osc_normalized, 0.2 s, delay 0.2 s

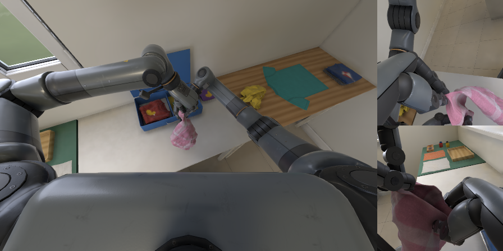R 425 29 245, -73 1 -69, 2 100 0, 0, tips 17 40 121, 24 54 123, 6 53 122, -13 52 121. L 395 11 349, 9 4 -99, 37 93 7, 0, tips 15 -41 124, 24 -52 125, 6 -46 124, -13 -47 121. Base. Head 0 63. Camera 113 0 780, 45 0 -89, 0 -100 0

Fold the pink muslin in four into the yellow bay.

[0.000, 0.000, 0.000, 0.000, 0.000, 0.000, 1.00, 0.000, 0.006, -0.003, 0.000, -0.009, 0.001, 0.000, -0.007, 0.002, 0.000, 0.000, 0.000, 0.000, 0.000, 0.000, 0.000, 0.000, 0.000, 1.00, 0.000, 0.000, 0.000, 0.000, 0.000, 0.000, 0.000, 0.000, 0.000, 0.000, 0.000, 0.000, 0.000, 0.000, 0.000, 0.000, 0.000]
